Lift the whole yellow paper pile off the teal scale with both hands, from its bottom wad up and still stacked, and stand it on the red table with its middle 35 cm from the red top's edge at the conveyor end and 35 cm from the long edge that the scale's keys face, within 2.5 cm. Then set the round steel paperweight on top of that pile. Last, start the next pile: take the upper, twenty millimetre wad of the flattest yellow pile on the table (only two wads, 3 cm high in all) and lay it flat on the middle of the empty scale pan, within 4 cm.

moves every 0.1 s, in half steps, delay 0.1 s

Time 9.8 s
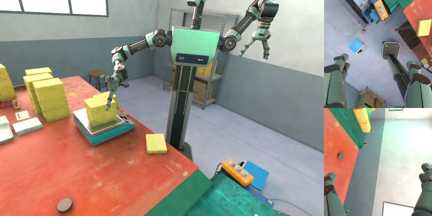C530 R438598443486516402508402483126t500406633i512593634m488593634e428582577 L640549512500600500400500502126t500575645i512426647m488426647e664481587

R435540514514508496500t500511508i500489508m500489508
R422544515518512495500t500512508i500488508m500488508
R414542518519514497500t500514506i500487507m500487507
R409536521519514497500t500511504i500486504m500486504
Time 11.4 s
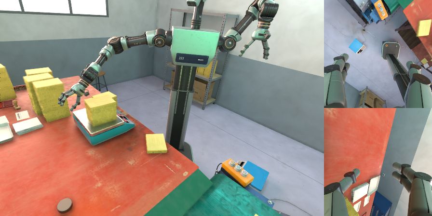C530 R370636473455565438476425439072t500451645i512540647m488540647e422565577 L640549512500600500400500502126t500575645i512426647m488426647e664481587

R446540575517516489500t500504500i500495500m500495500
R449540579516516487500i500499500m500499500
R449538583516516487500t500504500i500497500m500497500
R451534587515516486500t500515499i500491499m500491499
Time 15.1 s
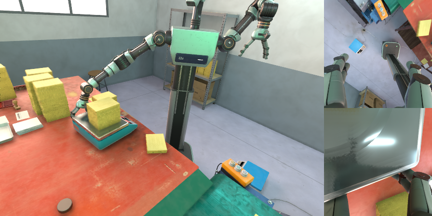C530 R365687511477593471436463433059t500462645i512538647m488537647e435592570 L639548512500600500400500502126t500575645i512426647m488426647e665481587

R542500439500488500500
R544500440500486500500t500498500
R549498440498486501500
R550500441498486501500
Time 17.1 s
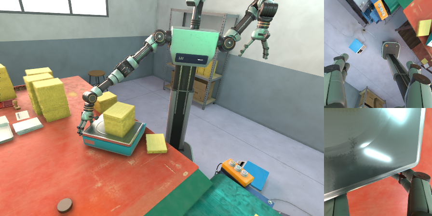C530 R391686475491593464469463412060t500460646i512538647m488537647e444598551 L639549512500600500400500502126t500575645i512426647m488426647e665481587

Ri500497500
R515500497
hold
Rt500500499
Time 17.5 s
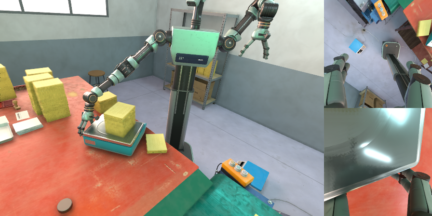C530 R392686475491593464470463412060t500460646i512538647m488537647e445599550 L639549512500600500400500502126t500575645i512426647m488426647e664481588

Rt500501500
R510500501500500500500
hold
hold
hold
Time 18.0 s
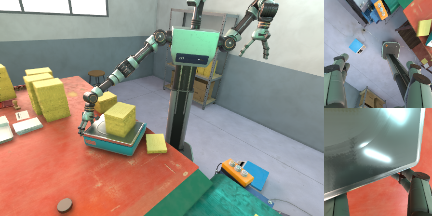C530 R392687475492593464470463412059t500461646i512538647m488537647e445599550 L639549512500600500400500502126t500575645i512426647m488426647e664481588

R503498512t500505500i500494500m500495500
R496498527500504500500
R485498550499508498500t500505500i500495500m500495500
R477494567499510498500t500506499i500496499m500496499
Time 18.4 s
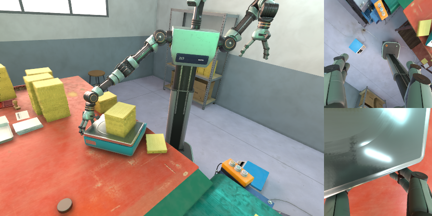C530 R392687478491593464468463412051t500465646i512533647m488534647e444599553 L640549512500600500400500502126t500575645i512426647m488426647e664481588

R480496587499514498500t500518495i500487497m500487497
R490500595501516497500t500505499i500496499m500496499
R498502599501518497500t500496501i500502501m500501501
R502502599501520497500m500505502
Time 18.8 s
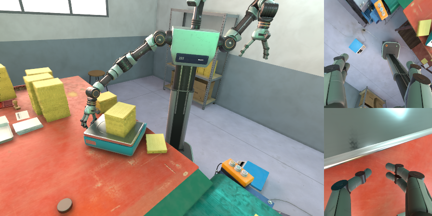C530 R388687496489593465459464416033t500476643i512525645m488526645e438596571 L639549512500600500400500502126t500575645i512426647m488426647e664481588

R506502594499520496500
R510502584499522496500
R512502573501528494500
R514502562501532494500
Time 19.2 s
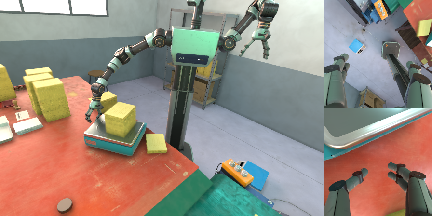C530 R389688516486593467445465424045t500468645i512530647m488530647e431586587 L640549512500600500400500502126t500575645i512426647m488426647e664480587

R515502557501534494500
R516502554501536494500
R517500551502538492500
R516500550502536492500
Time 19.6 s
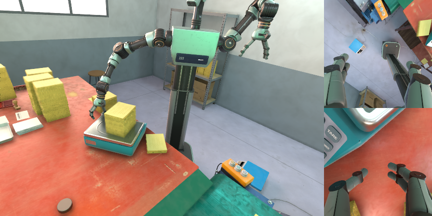C530 R392689527482594472426469441045t500468645i512530647m488530647e428577593 L640549512500600500400500502126t500575645i512426647m488426647e664480587

R517502551501536494500
R517502551501538494500
R518500550500538493500
R520500549500536493500
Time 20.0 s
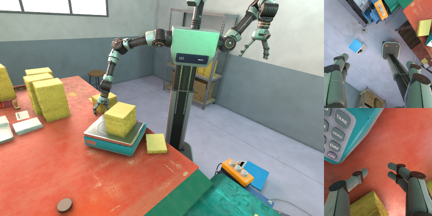C530 R396689538480596478411473463045t500468645i512530647m488530647e426570594 L640549512500600500400500502126t500575645i512426647m488426647e664480587

R524502544501536494500
R530502538501538494500
R540502532501538494500
R549502523502538492500
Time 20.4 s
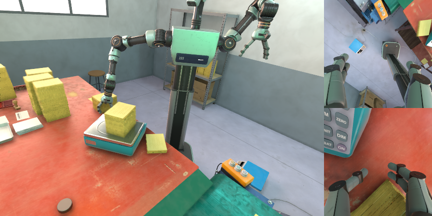C530 R401690547479597484403477488045t500468645i512530647m488530647e424565594 L640549512500600500400500502126t500575645i512426647m488426647e664481587

R554502517502538492500
R556502516501536494500
R556502513501534494500
R556504509501534494500
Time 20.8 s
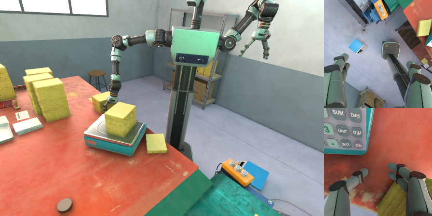C530 R412691551480598490403482514045t500468645i512530647m488530647e424564595 L640549512500600500400500502126t500575645i512426647m488426647e664481587

R554506498501528494500
R549508487499522496500
R545508478501516497500
R539508475501512497500
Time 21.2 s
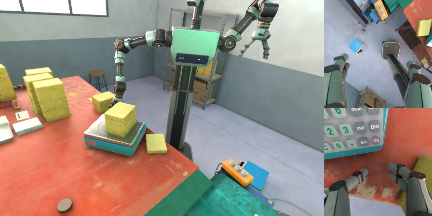C530 R423693550482598494407485533045t500468645i512530647m488530647e428571601 L640549512500600500400500502126t500575645i512426647m488426647e664480587

R527506480501508497500
R520504487
R510502493
hold
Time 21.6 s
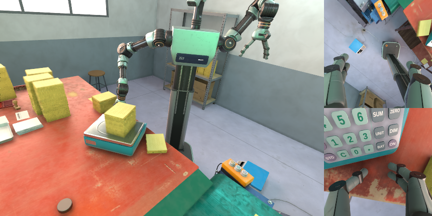C530 R429694546483599496408486537045t500468645i512530647m488530647e433580604 L640549512500600500400500502126t500575645i512426647m488426647e664481587

hold
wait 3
R498500501
hold
hold
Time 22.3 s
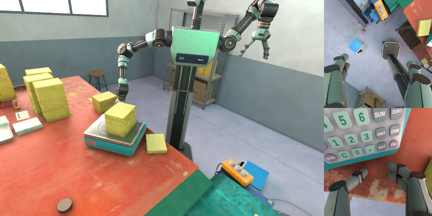C530 R428695546483599496408486537045t500468645i512530647m488530647e433581604 L640549512500600500400500502126t500575645i512426647m488426647e664481587

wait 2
L496502498499498503500
L488506493498498508500
L480512487496496517500
L472516482495492522500
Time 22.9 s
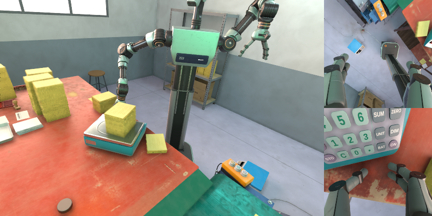C530 R428695546484599496408486537045t500468645i512530647m488530647e433581604 L638549511497600499400497501126t500575645i512426647m488426647e664481587

L463520476494490528500
L455522472496486534500
L446520468496482541500
L441516464498478544500
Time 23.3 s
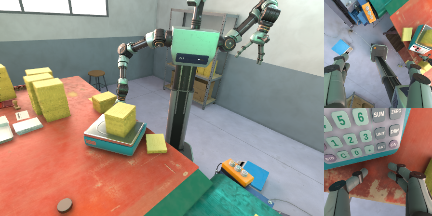C530 R428695546484599496408486537045t500468645i512530647m488530647e433581604 L630553506478597495403477494126t500575645i512426647m488426647e671485582

L436512460499474550500
L435506459503470556500
L437500458508466559500
L438494452511462564500
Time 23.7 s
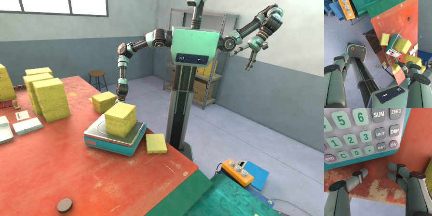C530 R428695546484599496408486537045t500468645i512530647m488530647e433581604 L615556498446583488420445477126t500575645i512426647m488426647e681495575

L447488448516458566500
L458484446522454567500
L469484441529452570500
L482486440533450569500
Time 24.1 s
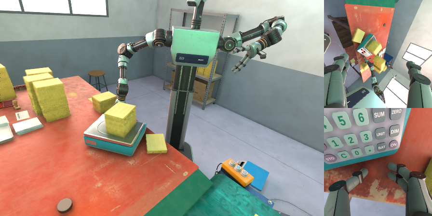C530 R428695546483599496408486537045t500468645i512530647m488530647e433581604 L603553486419552475465421450126t500575645i512426647m488426647e691511568

L497492437538450569500
L512500437540450569500
L526512440544452564500
L533524445545454562500
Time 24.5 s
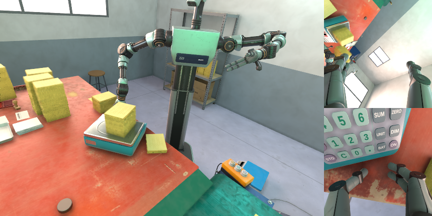C530 R428695546483599496408486537045t500468645i512530647m488530647e433581604 L602551472414517452527437427126t500575645i512426647m488426647e698532564

L538536452546456560500
L542546458549458557500
L542556466548460552500
L542564473547462550500
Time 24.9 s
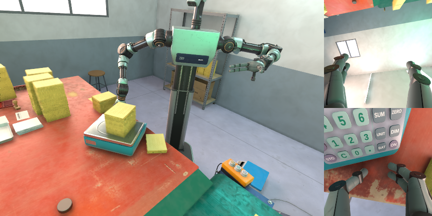C530 R428695546483599496408486537045t500468645i512530647m488530647e433581604 L611558460429502429570486430126t500575645i512426647m488426647e699553565

L538568482543466548500
L532566491539472541500
L528562496537474535500
L523556502531478530500
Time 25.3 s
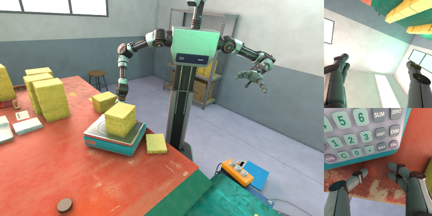C530 R428695546483599496408486537045t500468645i512530647m488530647e433581604 L619573455448506415581534453126t500575645i512426647m488426647e696570569

L517548504525482524500
L512538504522486519500
L509530506516490513500
L506518506510494508500
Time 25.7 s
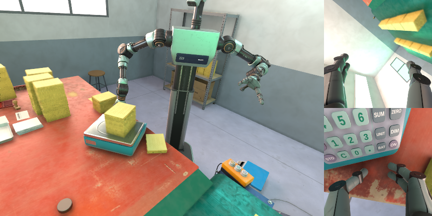C530 R428695546483599496408486537045t500468645i512530647m488530647e433581604 L623584455458515410578557473126t500575645i512426647m488426647e693578573

L502506503
L501500502
hold
L501498502500500500500
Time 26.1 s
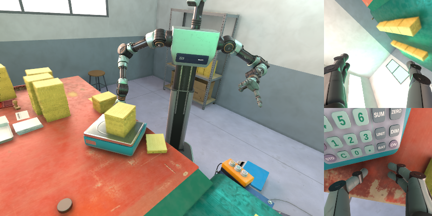C530 R428695546483599496408486537045t500468645i512530647m488530647e433581604 L624587455460518410576561478126t500575645i512426647m488426647e692579573

Lt500498500i500502500m500502500
R502498499 L497496499501498502500t500490500i500510500m500510500
L492496495505498504500t500488500i500512500m500512500
R503498493 L482494490511500510500t500489500i500511500m500511500
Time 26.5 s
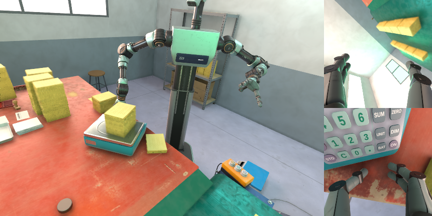C530 R429695546483599496408486537045t500468645i512530647m488530647e434581604 L624587455461518410576561479125t500572646i512430647m488430647e691581573

R503498486 L471492485518500517500t500492500i500511500m500511500
R502500482 L461490480525500520500t500494500i500511500m500511500
R501500483 L451488477528500520500t500495500i500511500m500511500
R495500482 L449486476529500522500t500494500i500511500m500511500
